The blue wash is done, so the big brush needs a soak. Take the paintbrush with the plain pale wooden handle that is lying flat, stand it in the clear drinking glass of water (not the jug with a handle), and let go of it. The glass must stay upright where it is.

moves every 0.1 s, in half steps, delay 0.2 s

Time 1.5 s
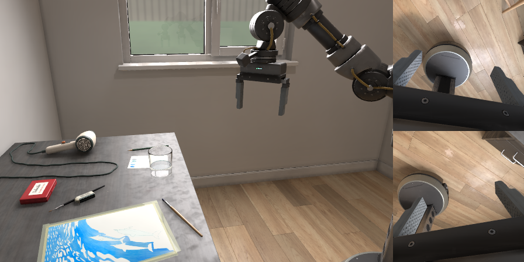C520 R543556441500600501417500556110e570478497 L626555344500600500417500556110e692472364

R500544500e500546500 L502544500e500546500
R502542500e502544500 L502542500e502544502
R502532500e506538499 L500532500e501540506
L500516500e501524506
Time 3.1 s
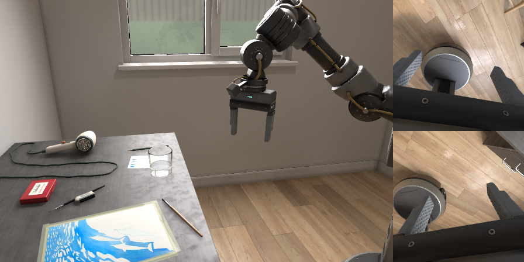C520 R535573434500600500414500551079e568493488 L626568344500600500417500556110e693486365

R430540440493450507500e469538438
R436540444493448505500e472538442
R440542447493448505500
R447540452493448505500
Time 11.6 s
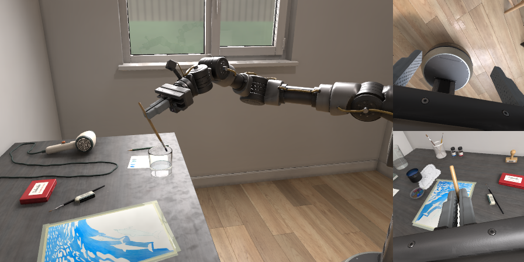C520 R464558442430534437432498574005e555558523 L626568344500600500417500556110e693486365

R455500573502542500500
R463504562500528500500
R472506547500514500500
R485504526
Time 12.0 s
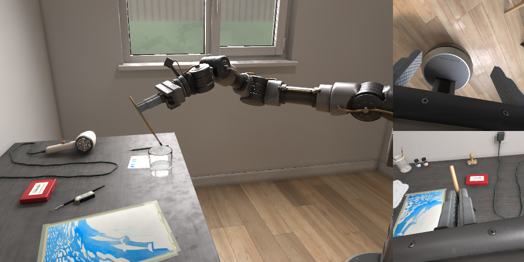C520 R455557456414534462459497591005e555558523 L626568344500600500417500556110e693486365

hold
hold
hold
hold
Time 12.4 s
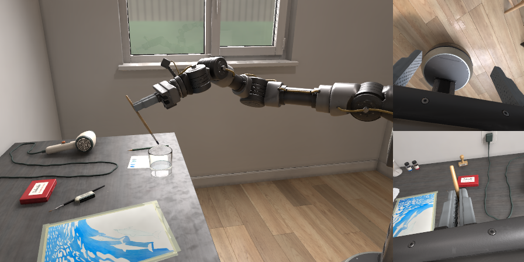C520 R452558461413534465462497593005e555560524 L626568344500600500417500556110e693486365

R502518500
R506540501e507528509
R512564503
R515576506
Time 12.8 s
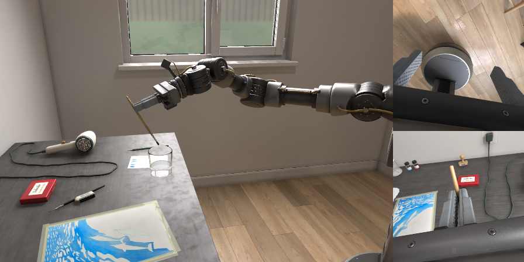C520 R453560460413534465462497593005e555560524 L626568344500600500417500556110e693486365

R519576508
R519570506
R517556506
R513544506
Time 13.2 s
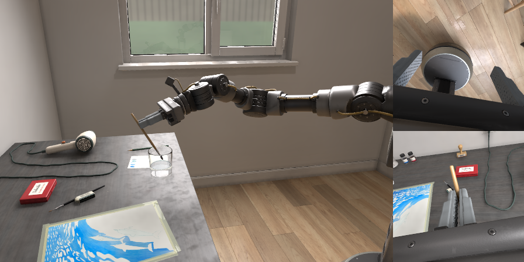C520 R456574462413534465462497593005e558571527 L626568344500600500417500556110e693486365

R509530505
R506520503
R504510500
hold
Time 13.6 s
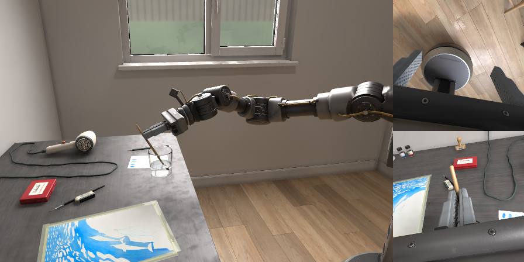C520 R458582463413534465462497592005e562580528 L626568344500600500417500556110e693486365

R502500500
Re500492502
hold
hold
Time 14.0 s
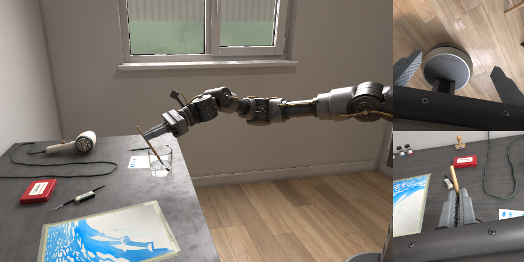C520 R458583463413534465462497592005e562581528 L626568344500600500417500556110e693486365

hold
hold
R500498500500500500535
hold
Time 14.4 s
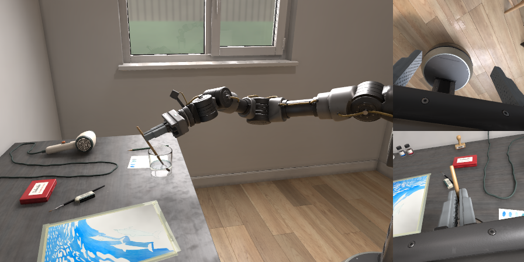C520 R458583463413534465462497592005e562580529 L626568344500600500417500556110e693486365

hold
hold
hold
hold
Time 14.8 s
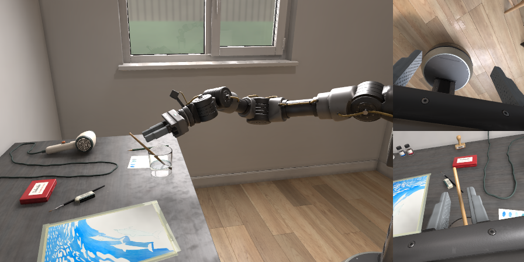C520 R458583463413534465462497592035e562580529 L626568344500600500417500556110e693486365

R504498500
R513494506
R525486509
R538472517
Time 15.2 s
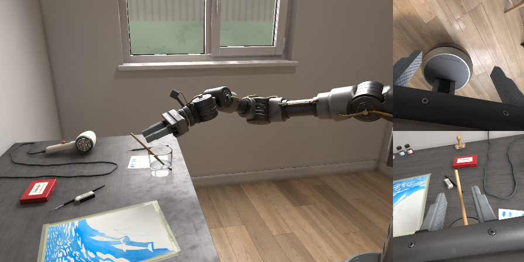C520 R459582463413534465462497592040e562580529 L626568344500600500417500556110e693486365

R550456518
R556438521
R554424520
R544418517
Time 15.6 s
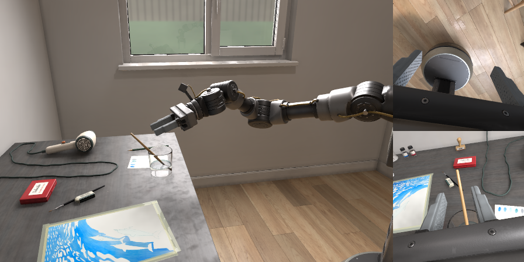C520 R466576466413534465462497592040e565583530 L626568344500600500417500556110e693486365

R535426514
R523444509
R513460506
R506480503
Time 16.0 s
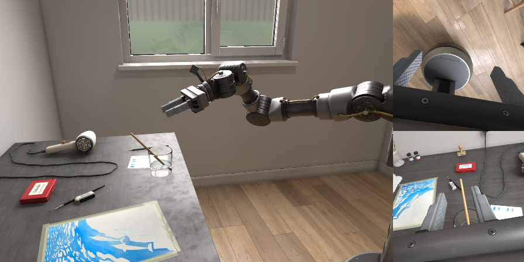C520 R475562469412534465462497592040e564580531 L626568344500600500417500556110e693486365

R502492500
hold
hold
hold
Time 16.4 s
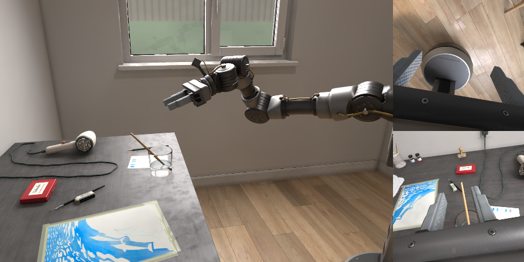C520 R476559470413534465462497592040e562577530 L626568344500600500417500556110e693486365

hold
hold
hold
hold
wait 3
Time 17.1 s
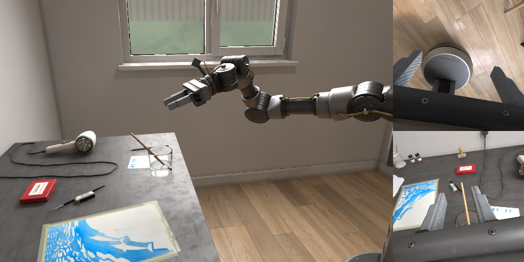C520 R476559469413534465462497592040e562577530 L626568344500600500417500556110e693486365

hold
hold
hold
hold
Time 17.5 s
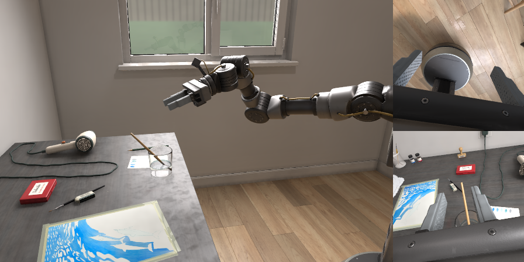C520 R476559469413534465462497592040e562577530 L626568344500600500417500556110e693486365

hold
hold
hold
hold
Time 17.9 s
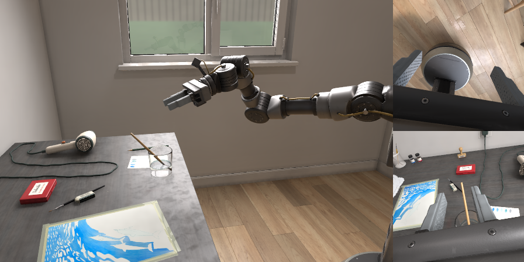C520 R476559469413534465462497592040e562577530 L626568344500600500417500556110e693486365

done
